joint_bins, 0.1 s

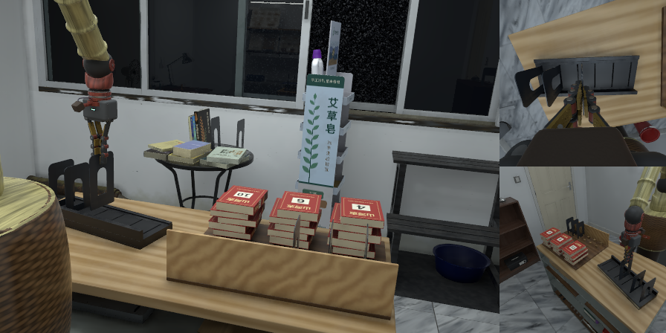R joints -4 26 31 81 1 40 20, 653 52 210, 1 1 -100, -29 -96 -2, 1. Torso joints 407. Base. Camera -595 -602 588, 95 15 -27, 17 -98 5

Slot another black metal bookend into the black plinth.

128 129 128 128 128 127 128 0 128 128 128 128
